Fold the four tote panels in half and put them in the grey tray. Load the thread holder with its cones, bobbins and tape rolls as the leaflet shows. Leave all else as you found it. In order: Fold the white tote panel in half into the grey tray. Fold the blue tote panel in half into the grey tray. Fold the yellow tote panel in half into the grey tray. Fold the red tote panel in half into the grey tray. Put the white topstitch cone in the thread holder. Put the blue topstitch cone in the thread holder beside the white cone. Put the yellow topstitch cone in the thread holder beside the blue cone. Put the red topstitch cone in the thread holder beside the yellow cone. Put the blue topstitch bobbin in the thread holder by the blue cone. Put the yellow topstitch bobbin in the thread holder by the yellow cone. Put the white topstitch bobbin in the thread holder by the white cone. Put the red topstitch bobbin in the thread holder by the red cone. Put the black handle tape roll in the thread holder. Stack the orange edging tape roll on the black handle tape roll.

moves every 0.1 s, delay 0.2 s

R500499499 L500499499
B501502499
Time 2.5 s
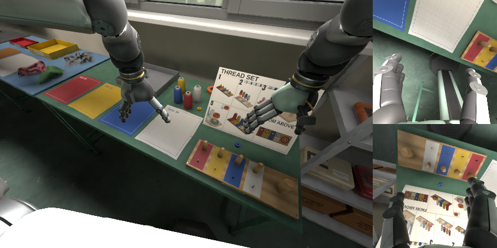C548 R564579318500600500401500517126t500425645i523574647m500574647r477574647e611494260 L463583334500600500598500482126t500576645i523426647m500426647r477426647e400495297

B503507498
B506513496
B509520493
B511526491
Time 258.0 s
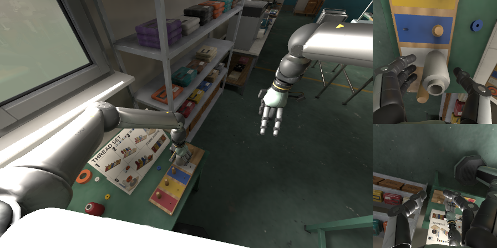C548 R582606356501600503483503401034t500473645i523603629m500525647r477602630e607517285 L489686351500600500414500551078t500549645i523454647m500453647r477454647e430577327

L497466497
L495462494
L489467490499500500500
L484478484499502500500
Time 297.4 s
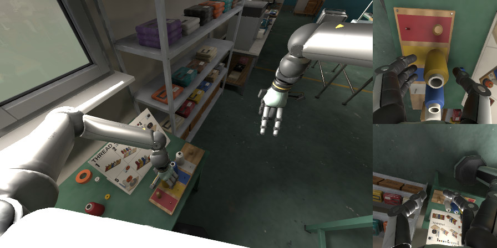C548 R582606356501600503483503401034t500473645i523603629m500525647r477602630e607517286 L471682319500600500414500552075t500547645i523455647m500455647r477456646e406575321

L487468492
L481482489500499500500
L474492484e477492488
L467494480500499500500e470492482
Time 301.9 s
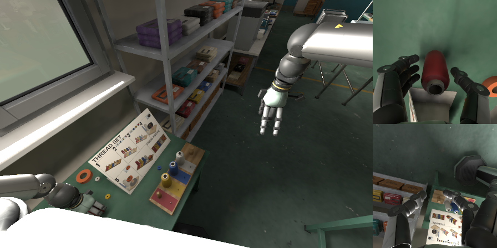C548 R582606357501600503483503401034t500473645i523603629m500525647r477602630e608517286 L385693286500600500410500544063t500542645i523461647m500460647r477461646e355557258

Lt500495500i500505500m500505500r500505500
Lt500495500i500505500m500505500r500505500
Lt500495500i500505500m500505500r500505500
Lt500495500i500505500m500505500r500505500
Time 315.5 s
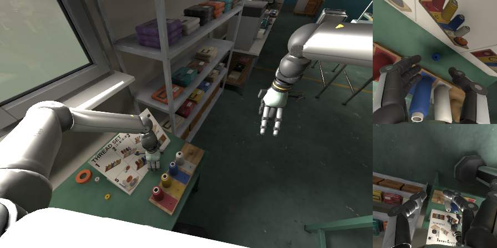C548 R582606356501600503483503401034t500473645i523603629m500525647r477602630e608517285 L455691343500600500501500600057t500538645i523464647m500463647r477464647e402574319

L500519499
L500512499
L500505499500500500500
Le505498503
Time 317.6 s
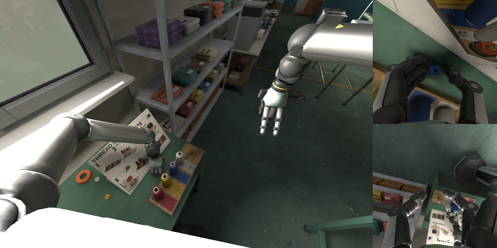C548 R582606356501600503483503401034t500473645i523603629m500525647r477602630e608517286 L455706344500600500502500600037t500528645i523473647m500473646r477472647e407582319

hold
hold
hold
hold
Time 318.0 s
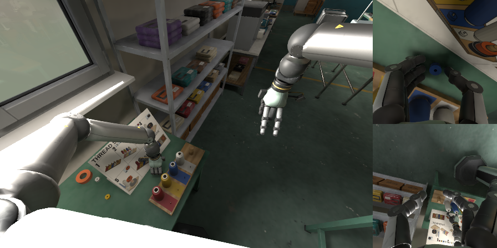C548 R582606356501600503483503401034t500473645i523603629m500525647r477602630e608517286 L455706344500600500502500600038t500529645i523472647m500473646r477472647e407582319

Lt500497500i500503500m500502500r500503500
Lt500494500i500507500m500506500r500506500
Lt500490500i500510500m500509500
Lt500495500i500505500m500505500r500505500
Lt500495500i500505500m500505500r500506500
Lt500498500i500501500m500501500r500501500
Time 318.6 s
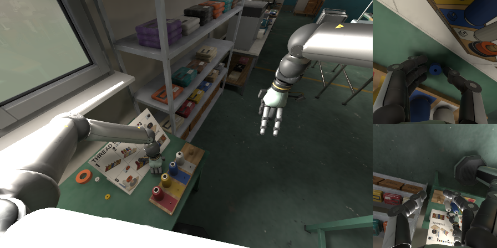C548 R582606356501600503483503401034t500473645i523603629m500525647r477602630e608517286 L455706344500600500502500600027t500523645i523479647m500479647r477477647e407582319

Lt500491497i500505499m500505499r500504499
Lt500484494i500508497m500508497r500507497
Lt500484493i500508497m500509497
Lt500488496i500506498m500511497r500506498
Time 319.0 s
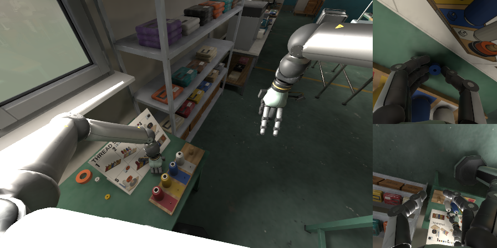C548 R582606356501600503483503401034t500473645i523603629m500525647r477602630e608517286 L455706344500600500502500600021t500519644i523483646m500480647r477481646e407582319

Lt500492498r500502500
Lt500495499i500500501
Lt500496499m500511497r500499501
Lt500497499i500498501m500509498r500498501
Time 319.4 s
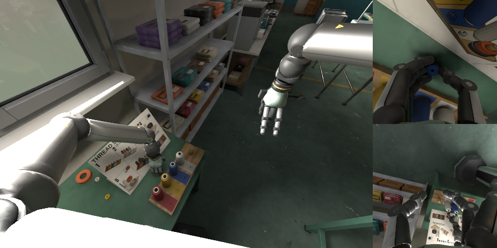C548 R582606356501600503483503401034t500473645i523603629m500525647r477602630e608517286 L455706344500600500502500600019t500515643i523490644m500478647r477488644e407582319

Lt500498500i500498501m500508498r500498501
Lt500499500i500497501m500507498r500497501
Lt500499500
L499500499t500499500m500506499r500497501
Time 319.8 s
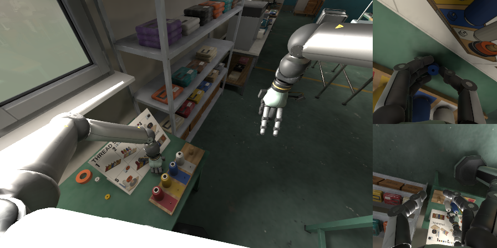C548 R582606356501600503483503401034t500473645i523603629m500525647r477602630e608517286 L455706344500600500502500600020t500517644i523488645m500479647r477486645e407582319

Lt500500499i500498501m500505499
hold
Lt500499500
Lt500498500m500506499
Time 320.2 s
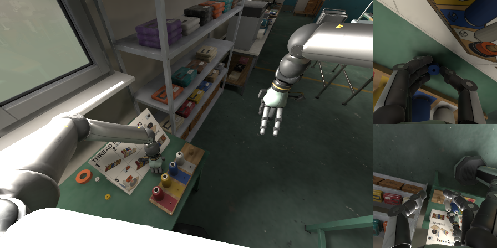C548 R582606356501600503483503401034t500473645i523603629m500525647r477602630e608517286 L455706344500600500502500600021t500519645i523485646m500480647r477483646e407582319

Lt500495499i500501499m500507498r500501499
Lt500489496i500505498m500510497r500505498
Lt500482492i500508497m500514495r500508497
Lt500481492i500508497m500515495r500508497
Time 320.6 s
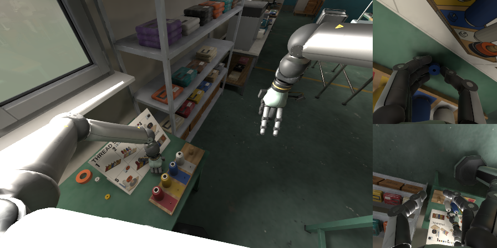C548 R582606356501600503483503401034t500473645i523603629m500525647r477602630e608517286 L455706344500600500502500600021t500519645i523485646m500481647r477484646e407582319

Lm500516494r500506498
Lt500485494m500518494
Lt500487495r500501500
L500498498t500488495m500518494
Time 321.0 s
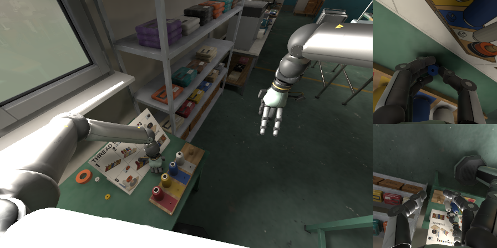C548 R582606356501600503483503401034t500473645i523603629m500525647r477602630e608517286 L455706344500600500501500600018t500514643i523493643m500478647r477492643e407582319

L500495498t500489496i500500501r500499501
L500490499m500519494
L499486500501500501500t500490497
L499484500t500490497
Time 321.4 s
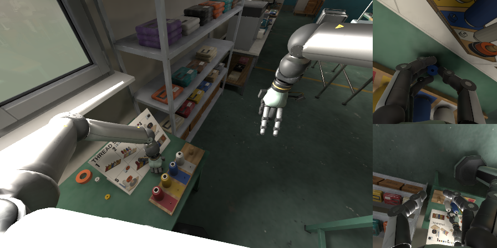C548 R582606356501600503483503401034t500473645i523603629m500525647r477602630e608517286 L455705343500600500502500600018t500514644i523494643m500478647r477492643e406581319

L500483500t500491497i500499500m500517495
L501483499t500492497m500514496r500499501
L501484499t500493498i500498501r500498501
L500488499t500494498i500498501
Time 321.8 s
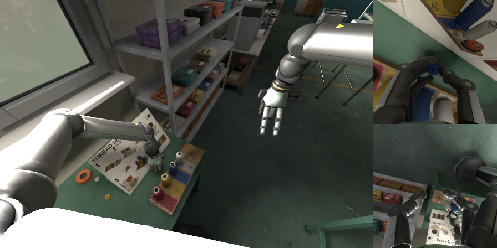C548 R582606356501600503483503401034t500473645i523603629m500525647r477602630e608517286 L454698343499600501502499600019t500515644i523493644m500479648r477491644e403577319

L499492499i500498501
L500494500t500495498m500513496r500498500
Li500498500
Lm500514495
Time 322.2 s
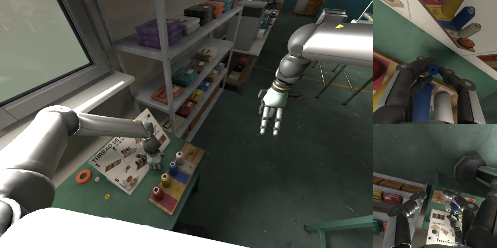C548 R582606356501600503483503401034t500473645i523603629m500525647r477602630e608517286 L454694344499600501502499600019t500516645i523491645m500479648r477490645e402575319

Li500499500m500514495
Lt500492497i500501500m500515495r500501500
L500494499500499500500t500490497
L500486499500497500500t500490496
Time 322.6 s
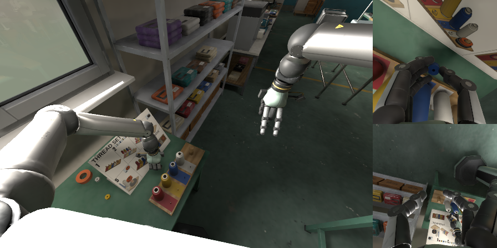C548 R582606356501600503483503401034t500473645i523603629m500525647r477602630e608517286 L455693344499600501502499600019t500517645i523490645m500480647r477488645e402575319

L501479499499496499500i500501500m500515495r500501500
L502474499499495499500t500491497
L504471499500491500500
L505471498500488500500
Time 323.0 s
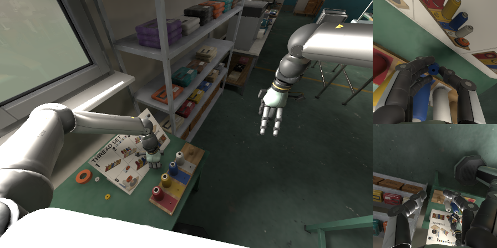C548 R582606356501600503483503401034t500473645i523603629m500525647r477602630e608517286 L455687343500600500497500600019t500516645i523491645m500480647r477489645e399571319

L508473497500485500500t500492497m500514495e501489503
L511476495500483500500e504491504
L513479494500483500500t500493497i500499500r500499500e507493505
L514482493499482500500e508496505
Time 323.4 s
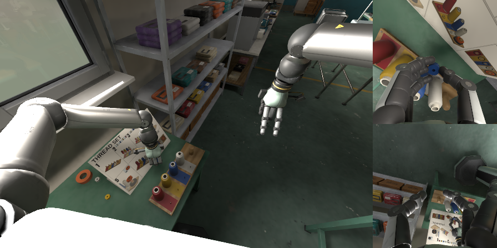C548 R582606356501600503483503401034t500473645i523603629m500525647r477602630e608517286 L458675343500600500477500597019t500517645i523491645m500480647r477490645e398566319

L515487493499482500500
L514493493500483500500
L515496492500483500500t500490497i500501500m500515495r500501500
L516496492500482500500
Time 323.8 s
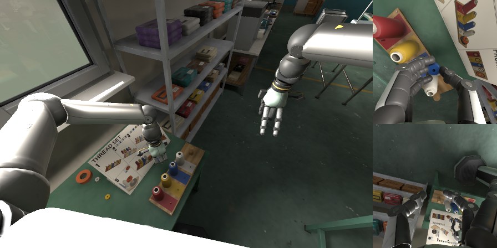C548 R582606356501600503483503401034t500473645i523603629m500525647r477602630e608517286 L464668340501600500452501588019t500517645i523491645m500480647r477489645e401566321

L517497492500482500500
L517497491500483500500
L517497491500483500500e518498508
L518498491500483500500t500492497m500513496e519494509
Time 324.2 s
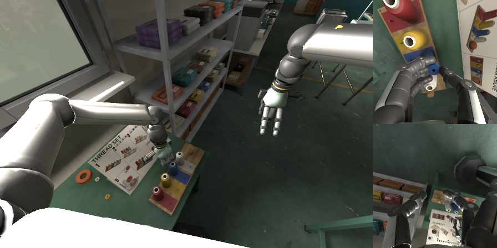C548 R582606356501600503483503401034t500473645i523603629m500525647r477602630e608517286 L471667337501600500430501572019t500517645i523492645m500480647r477490645e406568322

L518498491500482500500i500499500r500499500e520497508
L518498491500482500500t500493497
L517499492500483500500e518500506
L517500492500483500500m500514495e521496507
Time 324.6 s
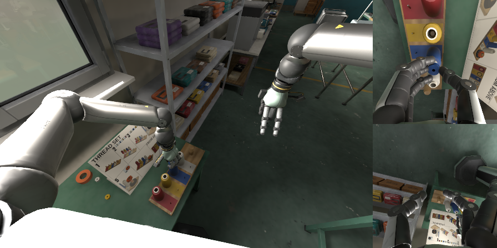C548 R582606356501600503483503401034t500473645i523603629m500525647r477602630e607517286 L479666333501600500414501550019t500517645i523491645m500480647r477489645e413566326

L518501492500482500500e521499506
L519502491500482500500t500491497i500501500m500515495r500501500e519505504
L519504491500482500500e518511502
L518505492500483500500t500490497e519510502
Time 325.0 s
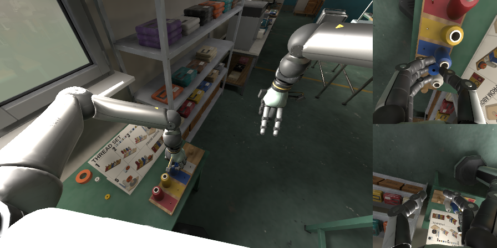C548 R582606356501600503483503401034t500473645i523603629m500525647r477602630e607517286 L487667330500600500403500526019t500517645i523491645m500480647r477489645e421566328

L516506494500483500500e518506502
L514507495501483500500t500491497e519500503
L511512497501482500500t500492497m500514496e515505501
L507518499500482500500i500499500m500513496r500499500e512511499
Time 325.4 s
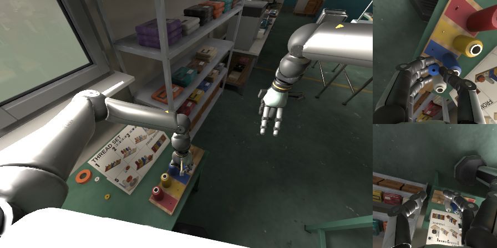C548 R582606356501600503483503401034t500473645i523603629m500525647r477602630e607517286 L495670327500600500400500499019t500517645i523492645m500480647r477490645e429569329

L505526500500483499500t500493498e508519496
L503534500500485499500e508525494
L501535500500490500500t500494498m500514495e506526493
L499531499e504524492
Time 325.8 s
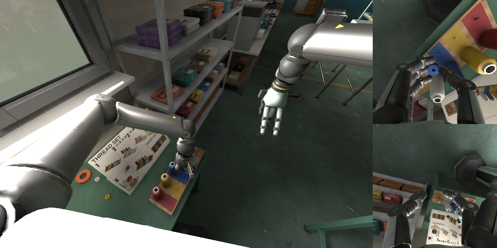C548 R582606356501600503483503401034t500473645i523603629m500525647r477602630e607517286 L498680327500600500404500473019t500517645i523491645m500480647r477489645e433576327

L499523499
L499516499
L499509499
Lt500492497
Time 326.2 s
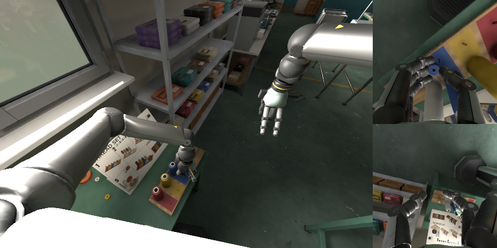C548 R582606356501600503483503401034t500473645i523603629m500525647r477602630e607517286 L499692328500600500406500467019t500517645i523491645m500480647r477489645e435584325

hold
hold
hold
L497499497
L494500496
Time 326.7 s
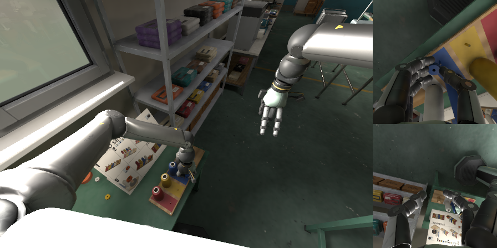C548 R582606356501600503483503401034t500473645i523603629m500525647r477602630e607517286 L498694328500600500406500467019t500517645i523491645m500480647r477489645e435585325

L492501495
L493501495
L495501496
L497502498
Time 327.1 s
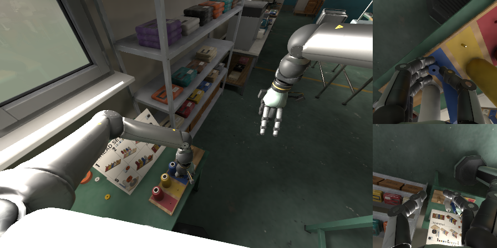C548 R582606356501600503483503401034t500473645i523603629m500525647r477602630e607517286 L496695326500600500406500467019t500517645i523491645m500480647r477489645e433585324

hold
L499500499
hold
hold
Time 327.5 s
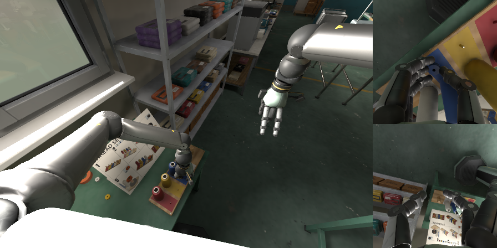C548 R582606356501600503483503401034t500473645i523603629m500525647r477602630e607517286 L495695326500600500406500467019t500517645i523491645m500480647r477489645e432586324

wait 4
L499499500
L499500500
L499501499
L499502499
L499503499
L499503499
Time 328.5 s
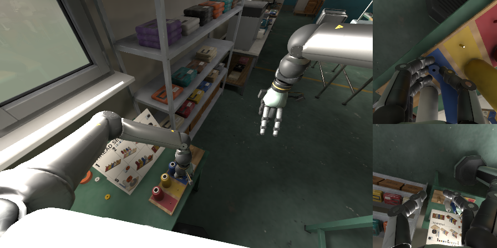C548 R582606356501600503483503401034t500473645i523603629m500525647r477602630e607517286 L495696326500600500406500467019t500517645i523491645m500480647r477489645e432586324

L499503499
L499503499
L500503499
L500503499
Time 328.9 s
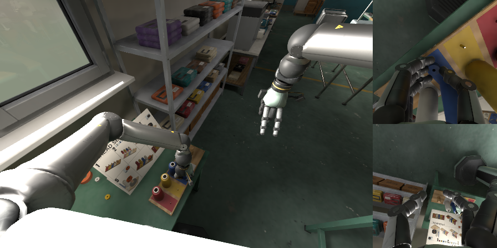C548 R582606356501600503483503401034t500473645i523603629m500525647r477602630e607517286 L495698326500600500406500467019t500517645i523491645m500480647r477489645e432587323

L499503499
L499503499
L499503499
L499502499
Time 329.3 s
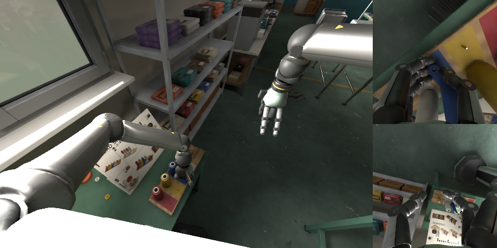C548 R582606356501600503483503401034t500473645i523603629m500525647r477602630e607517286 L495699326500600500406500467019t500517645i523491645m500480647r477489645e433588323

L499502499
L500503499
L500503499
L499503499
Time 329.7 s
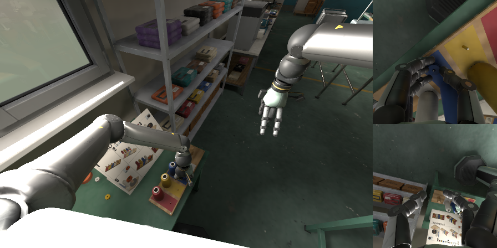C548 R582606356501600503483503401034t500473645i523603629m500525647r477602630e607517286 L495701326500600500406500467019t500517645i523491645m500480647r477489645e433589323

L499502499
hold
hold
Lt500496499m500507498
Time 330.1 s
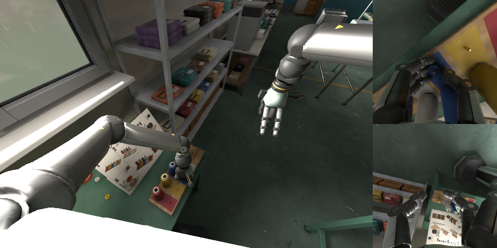C548 R582606356501600503483503401034t500473645i523603629m500525647r477602630e607517286 L495702326500600500406500467019t500517645i523491645m500480647r477489645e433589322

Lt500501500m500501500
Li500499500m500499500r500499500
Lt500501500
Lt500501500i500498500m500499500r500498500
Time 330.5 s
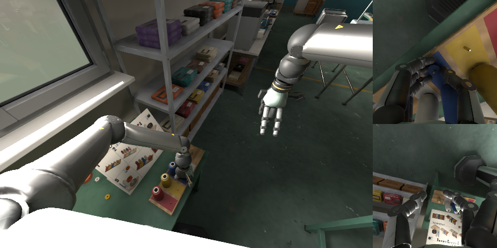C548 R582606356501600503483503401034t500473645i523603629m500525647r477602630e607517286 L495702326500600500406500467022t500519646i523491645m500479647r477489645e433589323

Li500498500m500499500r500498500
Lt500505499i500494500m500495499r500494500
Lt500510499i500488501m500491499r500490501
Lt500512499i500485501m500489499r500487501
Lt500508500i500488502m500494500r500489502
Lt500504500i500492501m500499500
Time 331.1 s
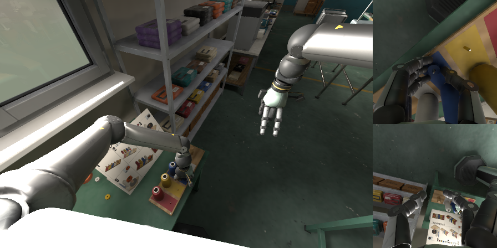C548 R582606356501600503483503401034t500473645i523603629m500525647r477602630e607517286 L495702326500600500406500467033t500524645i523482645m500473646r477481645e433589322

Lt500501500m500503500
hold
hold
hold
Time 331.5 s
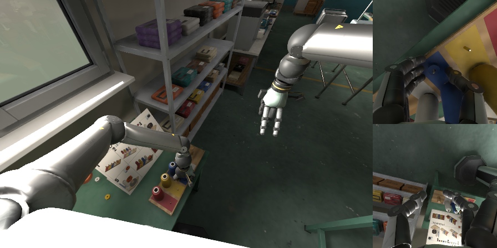C548 R582606356501600503483503401034t500473645i523603629m500525647r477602630e607517286 L495702326500600500406500467040t500530645i523472647m500472646r477473647e433589322

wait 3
L499495499
L499488499
L501480496
L502473489e498487506
L499474480e495488505
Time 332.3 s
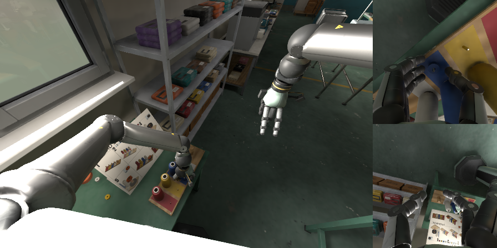C548 R582606356501600503483503401034t500473645i523603629m500525647r477602630e607517286 L495699326500600500406500467040t500530645i523472647m500472646r477473647e432587323

L494480472e492493502
L488486465e489498499
L483489461e486502497
L479493460e484503496
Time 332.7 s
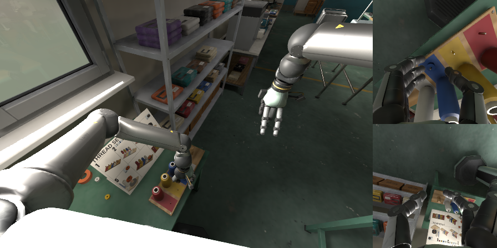C548 R582606356501600503483503401034t500473645i523603629m500525647r477602630e607517286 L494689316500600500406500467040t500530645i523472647m500472646r477473647e428583324

L477495459e485504495
L477497460e485505495
L477498462
L474499464
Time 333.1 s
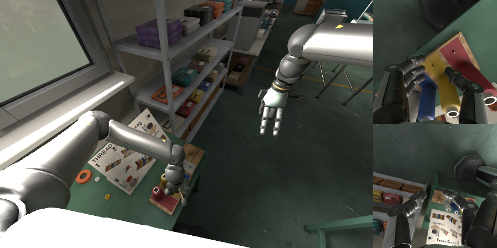C548 R582606356501600503483503401034t500473645i523603629m500525647r477602630e607517286 L485686299500600500406500467040t500530645i523472647m500472646r477473647e421586322

L469499466
L464499469
L462499472
L462500477e461496484
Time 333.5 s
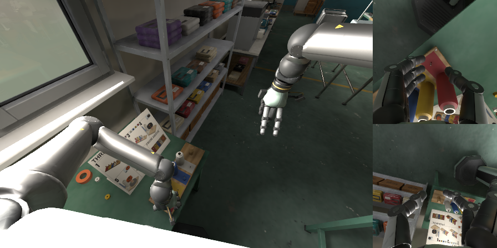C548 R582606356501600503483503401034t500473645i523603629m500525647r477602630e607517286 L472686284500600500406500467040t500530645i523472647m500472646r477473647e411588318

L463500482e459492482
L462500486e454488476
L460500489e446485467
L459501494e440483454
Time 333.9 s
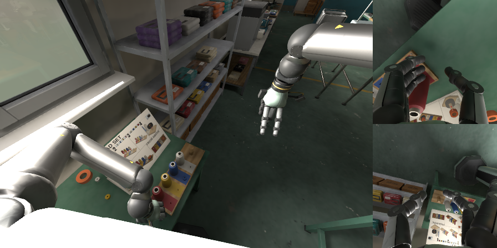C548 R582606356501600503483503401034t500473645i523603629m500525647r477602630e608517286 L456686275500600500406500467040t500530645i523472647m500472646r477473647e393586309

L455502497
L454503501
L455503505
L457503510
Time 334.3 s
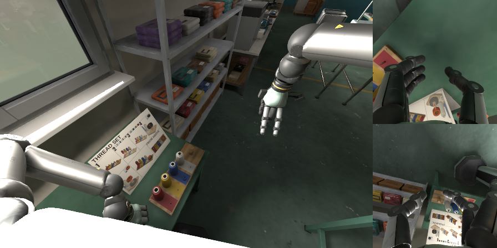C548 R582606356501600503483503401034t500473645i523603629m500525647r477602630e608517286 L437687273500600500406500467040t500530645i523472647m500472646r477473647e369576288

L460504515
L463505519
L463506521
L463507521
